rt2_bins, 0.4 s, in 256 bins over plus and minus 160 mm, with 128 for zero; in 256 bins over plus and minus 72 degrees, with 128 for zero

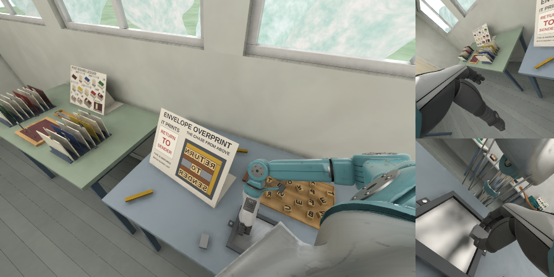R 215 -287 58, 0 0 -100, -50 86 0, 23, tips 16 26 124, 24 64 126, 7 64 125. L 407 309 380, 0 0 -100, -100 0 0, 96, tips 15 12 123, 21 -106 124, 4 -106 125. Base. Head -33 43. Camera 92 -45 698, 62 -40 -68, -54 -84 0

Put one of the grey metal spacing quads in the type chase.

0 127 128 111 128 128 128 232 128 128 128 128 128 128 128 128 128 128 128 128 128 128 128 0 128 128 128 128 128 128 128 128 128 128 128 128 128 128
